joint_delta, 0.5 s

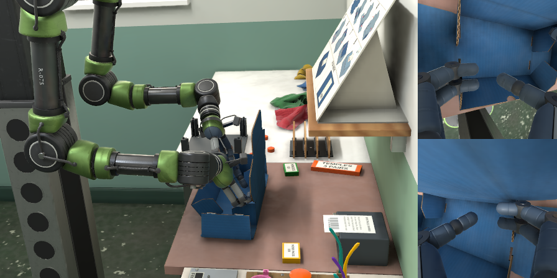R joints -1 -15 102 68 -71 57, 462 -66 81, 53 38 -76, 18 -93 -33, 25, tips 0 -21 130, 12 20 130, -12 20 131. L joints 0 -21 112 62 -80 73, 389 78 89, 33 -35 -87, -10 -94 34, 22, tips 0 21 130, 12 -20 130, -12 -18 129. Torso joints 714. Base. Camera 599 -1331 776, -17 91 -39, 99 15 -7

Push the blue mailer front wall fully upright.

R502501493506500494502t500500500i500500501m500503502 L495586416487522662503t500500500i500500500m500495503 B500500500
